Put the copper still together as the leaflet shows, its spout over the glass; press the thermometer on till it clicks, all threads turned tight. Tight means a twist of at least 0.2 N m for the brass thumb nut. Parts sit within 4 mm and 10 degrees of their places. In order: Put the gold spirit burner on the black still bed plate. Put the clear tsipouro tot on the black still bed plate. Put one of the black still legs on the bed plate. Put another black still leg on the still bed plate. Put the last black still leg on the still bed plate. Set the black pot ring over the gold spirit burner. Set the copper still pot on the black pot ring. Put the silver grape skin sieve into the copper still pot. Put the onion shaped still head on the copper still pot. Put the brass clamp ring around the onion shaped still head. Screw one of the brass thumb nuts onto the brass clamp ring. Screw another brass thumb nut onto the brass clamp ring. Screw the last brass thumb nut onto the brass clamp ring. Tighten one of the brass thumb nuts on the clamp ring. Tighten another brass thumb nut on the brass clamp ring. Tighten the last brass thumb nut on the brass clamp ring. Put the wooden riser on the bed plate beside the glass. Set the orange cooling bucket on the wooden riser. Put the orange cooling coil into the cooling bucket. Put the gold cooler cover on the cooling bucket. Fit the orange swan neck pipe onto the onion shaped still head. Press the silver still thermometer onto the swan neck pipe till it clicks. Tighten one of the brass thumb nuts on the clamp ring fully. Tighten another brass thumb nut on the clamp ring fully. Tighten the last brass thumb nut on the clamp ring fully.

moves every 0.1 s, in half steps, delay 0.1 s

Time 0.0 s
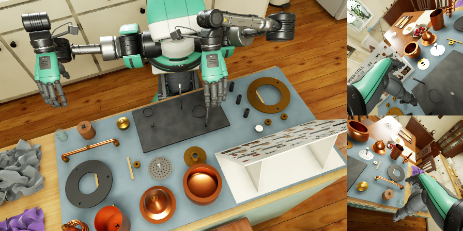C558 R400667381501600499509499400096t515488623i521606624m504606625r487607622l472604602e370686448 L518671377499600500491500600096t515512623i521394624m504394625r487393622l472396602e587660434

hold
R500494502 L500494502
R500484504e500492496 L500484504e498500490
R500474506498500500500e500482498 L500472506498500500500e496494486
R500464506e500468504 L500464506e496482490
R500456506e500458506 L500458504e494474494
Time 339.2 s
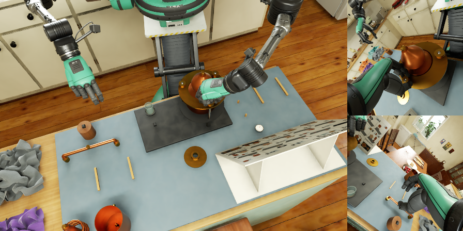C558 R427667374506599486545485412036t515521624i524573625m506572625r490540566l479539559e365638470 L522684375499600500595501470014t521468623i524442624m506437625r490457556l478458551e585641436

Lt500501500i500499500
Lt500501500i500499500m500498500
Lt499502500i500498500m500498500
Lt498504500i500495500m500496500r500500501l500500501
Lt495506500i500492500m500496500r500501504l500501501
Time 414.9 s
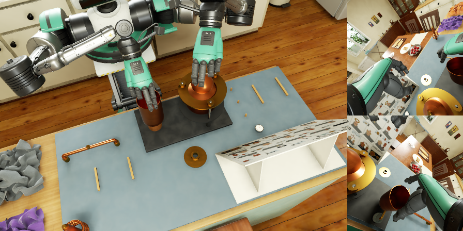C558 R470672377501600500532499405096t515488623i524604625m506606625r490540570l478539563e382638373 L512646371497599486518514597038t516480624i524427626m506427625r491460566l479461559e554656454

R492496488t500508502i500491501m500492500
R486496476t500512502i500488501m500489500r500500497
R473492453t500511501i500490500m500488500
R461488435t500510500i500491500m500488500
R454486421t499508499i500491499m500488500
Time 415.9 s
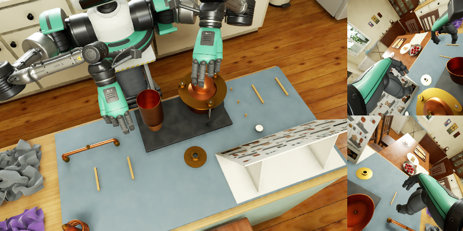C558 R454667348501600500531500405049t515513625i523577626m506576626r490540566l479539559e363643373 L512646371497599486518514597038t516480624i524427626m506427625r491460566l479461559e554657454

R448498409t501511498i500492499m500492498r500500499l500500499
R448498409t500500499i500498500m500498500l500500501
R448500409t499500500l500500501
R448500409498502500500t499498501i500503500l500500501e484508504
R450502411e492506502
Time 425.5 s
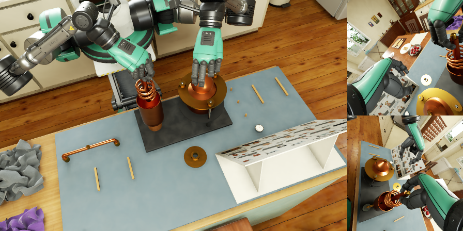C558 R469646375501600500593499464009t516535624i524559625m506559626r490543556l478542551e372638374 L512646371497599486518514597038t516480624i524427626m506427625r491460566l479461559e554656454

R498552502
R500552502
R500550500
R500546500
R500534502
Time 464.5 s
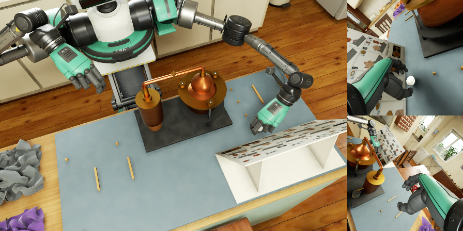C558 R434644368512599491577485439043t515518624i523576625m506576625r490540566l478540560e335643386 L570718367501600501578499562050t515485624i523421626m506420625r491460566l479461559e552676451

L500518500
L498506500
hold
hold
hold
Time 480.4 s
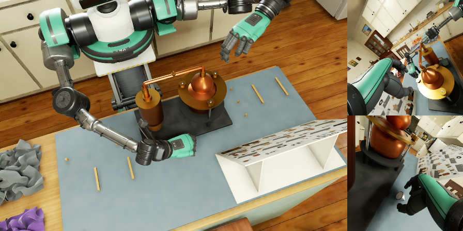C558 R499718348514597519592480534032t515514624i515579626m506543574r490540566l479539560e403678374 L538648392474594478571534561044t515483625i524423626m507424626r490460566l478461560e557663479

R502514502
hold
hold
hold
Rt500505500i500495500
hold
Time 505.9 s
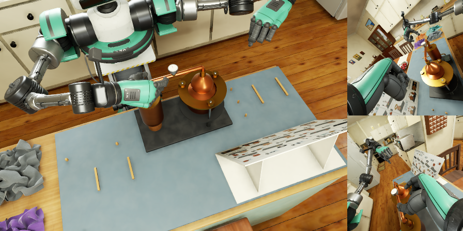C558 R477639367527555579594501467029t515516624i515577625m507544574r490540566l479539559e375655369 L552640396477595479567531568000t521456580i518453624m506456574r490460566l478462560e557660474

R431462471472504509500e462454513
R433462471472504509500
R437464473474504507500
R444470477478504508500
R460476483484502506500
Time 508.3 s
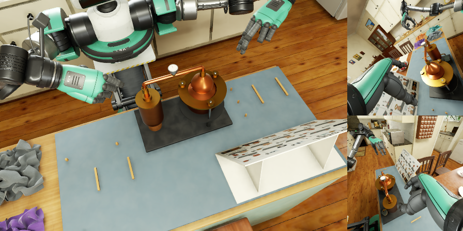C558 R453627355524582553592499461029t515516624i515577625m507544574r490540566l479539559e363642374 L552640396477595479567531568096t515512623i523397625m506394625r490460566l479461560e557660475

L480522486504496496500t500484501i500510500m500511500
L465540473508492494500t500485501i500509500m500512500
L451556463512488490500t500487500i501506499m500512500
L441568455514486488500t500486500i501507499m500512500
L437572451514486488500t500487500i500510500m500512500
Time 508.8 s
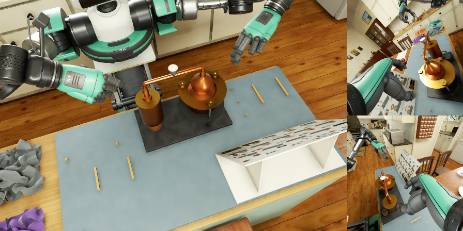C558 R453627356524582553592499461029t515516624i515577625m507544574r490540566l479539559e363642374 L545649391483597483564523573073t515495624i523408626m506407625r490460566l479461560e557661476

L435574451512486488500t500488500i500511500m500512500
L437574451512486488500t500490500i500511500m500512500
L441570455514486488500i500511500m500512500
L445562459512488490500t500499500i500507500m500505500
L459544469508492492500t500499500i500506500m500504500
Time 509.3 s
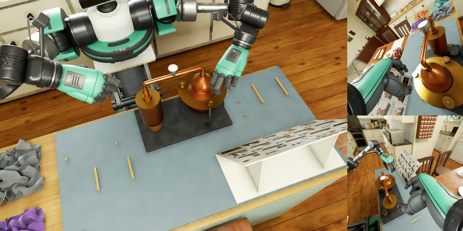C558 R453627355524582553592499461029t515516624i515577625m507544574r490540566l479539559e363642374 L529669378496600496556506583038t515478624i524424626m506426625r490460566l479461560e557665469

L474528481504494496500t500496499i500504499m500503499r500500499l500500499
L490512492t501479495i499511498m500511497r500500497l500500498
Lt500498500i500502500m500501500r499500500l500501500
L500498502t500505501i500499500r500500501l500500501
hold
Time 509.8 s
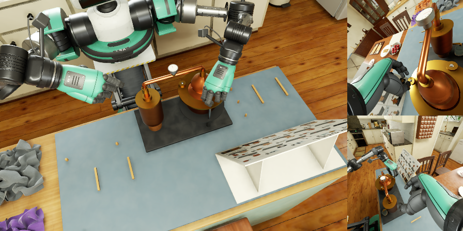C558 R453627355524582553592499461029t515516624i515577625m507544574r490540566l479539559e363642374 L522677374500600500552500585015t516465622i523435625m506435624r490460565l478461559e556667464

Li500498500
hold
L500502500500500498500
L500510502
L498518502
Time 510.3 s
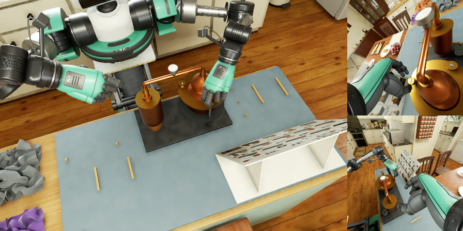C558 R453627355524582553592499461029t515516624i515577625m507544574r490540566l479539559e363642374 L522677374500600500552500585031t515476624i524431625m506431625r490460566l478461560e557667464

L498526502
L498530502
L500524502
L500514500
L500508500
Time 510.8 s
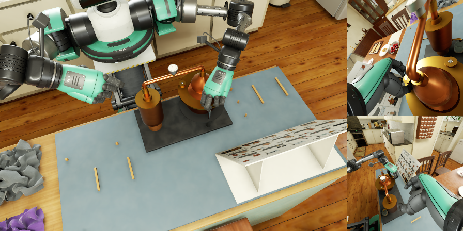C558 R453627355524582553592499461029t515516624i515577625m507544574r490540566l479539559e363642374 L522684374500600500552500585031t515476624i524431625m506431625r490460566l478461560e557668467

hold
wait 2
Lt500495500i500504500m500505500
hold
Li500504500m500505500
Lt500496500i500504500m500505500
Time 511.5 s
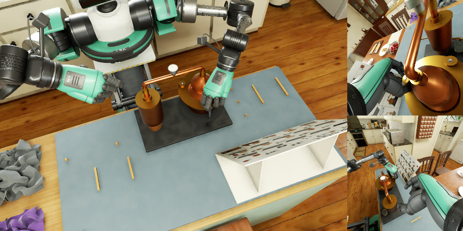C558 R453627355524582553592499461029t515516624i515577625m507544574r490540566l479539559e363642374 L522684374500600500552500585024t515473624i524433625m506434625r490460566l478461560e557668468

Li500504500m501500500
Lt500492498i499503499m500504498l501500499
Lt503472489i498513495m499514493r500500497l501500498
Lt506456476i497522491m498523488l501500497
L500498500500512500500t504463482i498519493m499519491r500500497
L500498500500534500500t504463481i497520492m502519491r500500497l500500497
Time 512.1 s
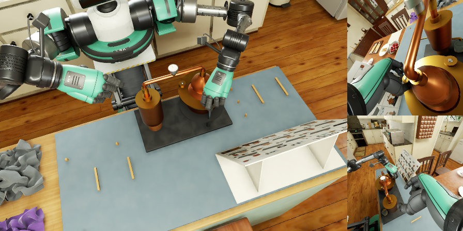C558 R453627356524582553592499461029t515516624i515577625m507544574r490540566l479539559e363642374 L522684374501600500553500585014t516467623i525436625m501440623r490460564l479461558e557668468

L498496500500550500500t505459477i495523490m504517491r500500497
L494498502502556500500t503456473i494527488m501520489r500500497l500500498
L494496504500570500500t500454471i494529487m501520489r500500497l501499498e489504446
L496496502500592500500m503517490l501499498
L492496506502584500500t496475490i496516495m501508496r500500499l500500499
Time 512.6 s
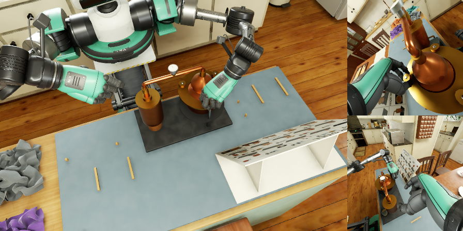C558 R453627355524582553592499461029t515516624i515577625m507544574r490540566l479539559e363642374 L523685373500600500588500547011t524465623i527434625m503444623r491460559l479460554e555670459

L490496506500544500500t497502501i496501500m499498501r500500501l500501501
Lt496503501i497500500m499497501r500500502
R496496508 L494496510t496503500i498499499m499496500
Lt497502500i499498500m500497500l500500501
Lt498501499i500496500m500498499
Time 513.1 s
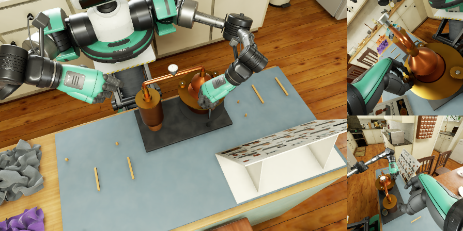C558 R452627356524582553592499461029t515516624i515577625m507544574r490540566l479539559e363642374 L522684374500600500598500520018t523470624i524434625m501440624r491460561l479461555e552671449

Lt496509500i500492500m500490500r500500502l500500502
Lt493511500i500494500m502487501
Lt494508501i500498500m504489502l500500503
Lt496503501m503496501r499500502l500500502
Li500501500m503500501
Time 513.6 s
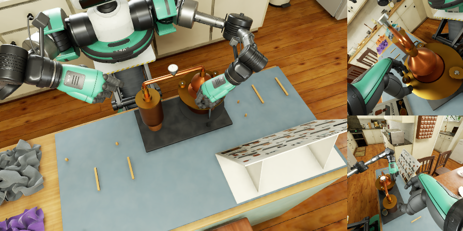C558 R452627356524582553592499461029t515516624i515577625m507544574r490540566l479539559e363642374 L522684374500600500598500519038t516480624i524427625m504426625r491460563l479461557e552671450

Lt499499500r500500502l500500502
Lr500500502
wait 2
L500498498m500501500
L500498496500498500500t501486498i499507499m500507498r500499499l501500499
L500500498500478500500t500498500i500502500m500503500r500500501l501500500
L500500500500456500500t501489498i499506499m500506498r500499500l501500499
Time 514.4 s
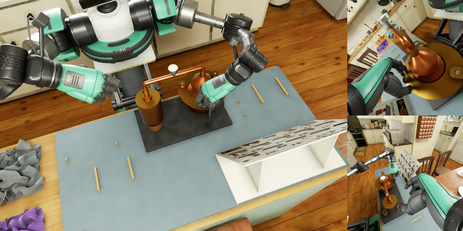C558 R452627356524582553592499461029t515516624i515577625m507544574r490540566l479539559e363642374 L522684374500600500598500520033t515477624i524429625m506429625r490460565l478461560e552671449

L498498502500446500500t499504501i500499501m500499501r500500501l500500501
L498500502500442500500l500501500
L500500502500422500500l500500501e517482566
L500500500500408500500l500500499
L498498502498438500500l500499500
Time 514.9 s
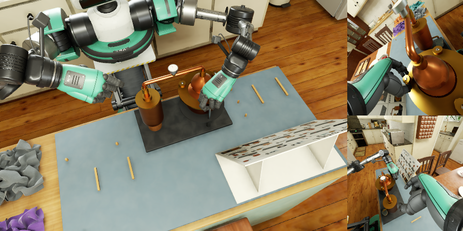C558 R453627356524582553592499461029t515516624i515577625m507544574r490540566l479539559e363642374 L522684374501600501573499568030t515475624i523431626m506431625r490460566l479461560e556669462

L498498502498478500500
hold
Lt501497500i500504500m500503500
Lt501494500i500507500m500505500l500501500
Lm500506500
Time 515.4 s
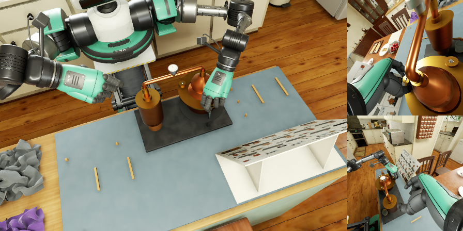C558 R453627355524582553592499461029t515516624i515577625m507544574r490540566l479539559e363642374 L522684374501600500552500585029t515475624i523431626m506431626r490460566l479460560e557668467

Lt500495500i500507500m500506500
Lt500501500i500502500m500506500
Lt501489497i499507498m500505498r500500499l501500499
Lt504468487i498517493m499514492r500500497l501499498
Lt507453474i496525488m499521487l501500497
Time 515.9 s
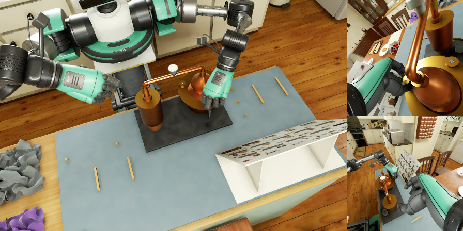C558 R452627355524582553592499461029t515516624i515577625m507544574r490540566l479539559e363642374 L522684373501600500552500585019t515472625i524437626m506438626r490460566l479461559e557668467

L500498500500504500500i496524489m499520489r500500497l501500497
L498498500500522500500t507453473i493526488m501520490r500500497l501500497
L498496498500544500500t507452469i490527487m504518490r500500497
L496498498500556500500t506452470i490529486r500500497l500500498
L494498500500558500500t504453470i491532484r500500497l500500498
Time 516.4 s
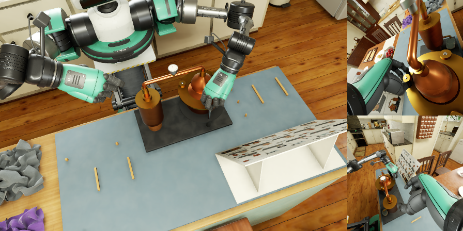C558 R453627356524582553592499461029t515516624i515577625m507544574r490540566l479539559e363642374 L523684374501600500569499573012t520467623i527436626m503443623r490460561l479461555e557669465

L494498500500556500500t502454470i492534482m502517490l500500498
L492498502500558500500
L492496502500558500500t497455471i493537482m502513492r500499498l500499498
L492496504500554498500
L494496506500534498500t492455471m502510493
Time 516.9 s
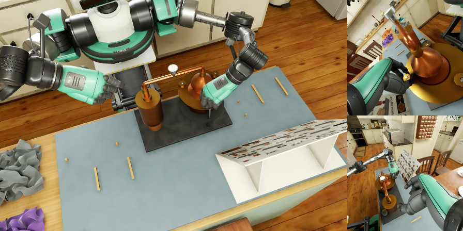C558 R453627355524582553592499460029t515516624i515577625m507544574r490540566l479539559e363642373 L523685373499600500596501529008t527465623i524434626m503449621r491460558l479460552e553671453

L494496504500514498500t491456471i495537481m503510493r499499499l500499499
L494496506
Lt496455470i495533485m499514490r499498499
hold
Lt498459476i496529488m501512491l500499500
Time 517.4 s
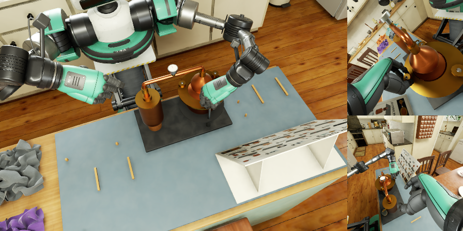C558 R453627355524582553592499461029t515516624i515577625m507544574r490540566l479539559e363642373 L523685373500600500598500520009t529464622i523433626m504449622r490458556l478459551e552671449

Lt495482494i499513497m500505497r500501500
Lt496501501i499499500m499499500l500501500
Lt495501500i499498500m499498500l500501500
Lt496502500i499498500m499497500
Lt497502500i499498500m499496500
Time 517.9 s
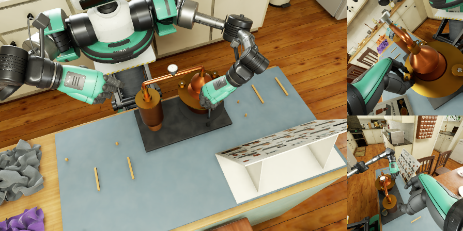C558 R453627355524582553592499461029t515516624i515577625m507544574r490540566l479539559e363642373 L523685373500600500598500520013t529467623i524431627m504448622r490459556l478459551e552671449

Lt498504500i499496500m499493501r500500501
Lt493511501i499492499m500482503r500501504l501502502
Lt491511501i500492498m501477503r500501503l501501505
Lt491507501i500497499m504478502r500501506l501501504
Li501502500m503493501
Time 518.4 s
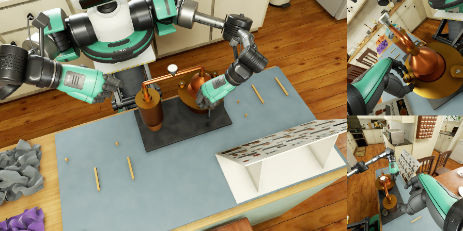C558 R452627356524582553592499461029t515516624i515577625m507544574r490540566l479539559e363642374 L522684374500600500598500519037t520478624i523423625m504428625r490460560l478461554e552671449

Lt497500500i500504500m502502500l500499503
Lt498500500i500503500r500500502l500500503
Lm500503500r500500502l500500503
Lr500500502
Ll501500501
hold
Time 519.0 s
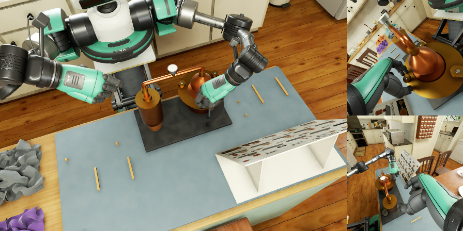C558 R452627356524582553592499461029t515516624i515577625m507544574r490540566l479539559e363642374 L522684374500600500598500519037t515479624i524427625m506427625r490460565l479461559e552671449

hold
L500490500
L500480502500498500500t500499500i500501500m500501500r500500501
L502470502500492500500t500497500
L504466502500484500500t501481495i499509498m500509497r500499499l500500499
L506472502500476500500t500498500i500503500m500502500r500499500l500500501e508484516
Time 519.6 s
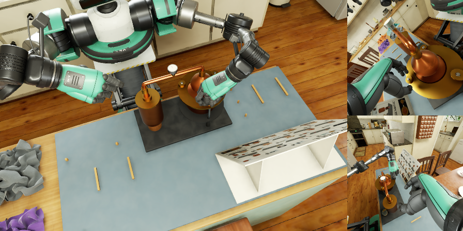C558 R452627356524582553592499461029t515516624i515577625m507544574r490540566l479539559e363642374 L522679374500600500597500523035t515477624i523428625m506428625r490460566l479461559e552670448

L506482502500470500500t501486496i499508498m500507498r500500499l500500499
L508490502500464500500t499508502i501497501m500497502r500500501l500500501
L508492504500462500500m500498501
L510494504500464500500
L508492502498464500500t500504501
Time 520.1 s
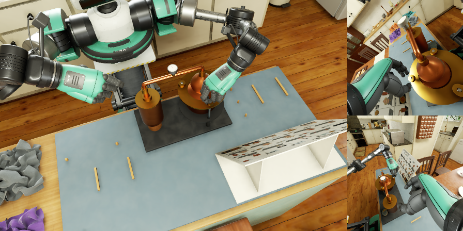C558 R453627356524582553592499461029t515516624i515577625m507544574r490540566l479539559e363642373 L524676374500600501585499552028t515474624i524431625m506431625r490460566l478461560e554667455

L508494502498462500500
L510494502500462500500
L510496502500462500500
L510498502500464500500
L510498504500464500500
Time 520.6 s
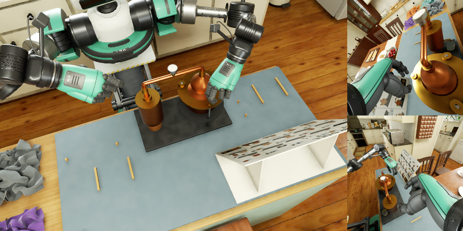C558 R452627356524582553592499461029t515516624i515577625m507544574r490540566l479539559e363642373 L527674375500600500562499579031t515476624i524430625m506430625r490460566l478461560e556666463

L510498504500462500500
L510500504498462500500
L512500504500462500500
L510500502500464500500
L510500502500464500500
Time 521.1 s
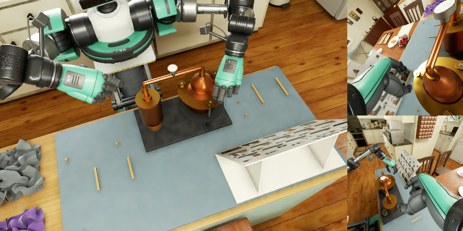C558 R452627356524582553592499461029t515516624i515577625m507544574r490540566l479539559e363642373 L530674376500600500530500595031t515476624i524430625m506430625r490460566l478461560e557665469

L510500504500462500500
L512498504500462498500e500488510
L510498504500462498500
L510498504500462500500
L510502502500462500500
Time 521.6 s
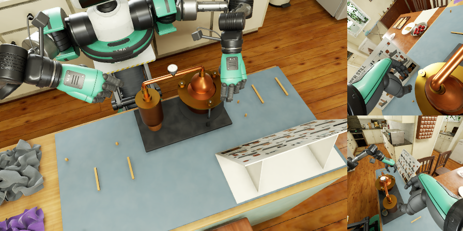C558 R452626356524582553592499461029t515516624i515577625m507544574r490540566l479539559e363642374 L533674377501600500495500600031t515476624i524430625m506430625r490460566l478461560e557663472

L510500502500464500500
L508500502500466500500
L508498502500468500500
L506498502500474500500
L504498502500484498500
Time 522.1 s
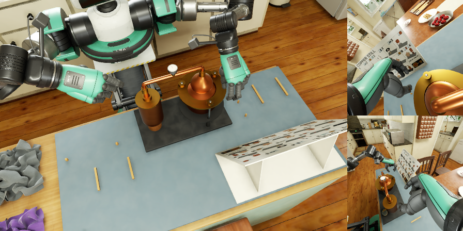C558 R452627356524582553592499461029t515516624i515577625m507544574r490540566l479539559e363642374 L536674377500600500463500593031t515476624i524430625m506430625r490460566l478461560e557663471

L502500502500492498500
hold
L500500500
hold
B500501500
B496504500
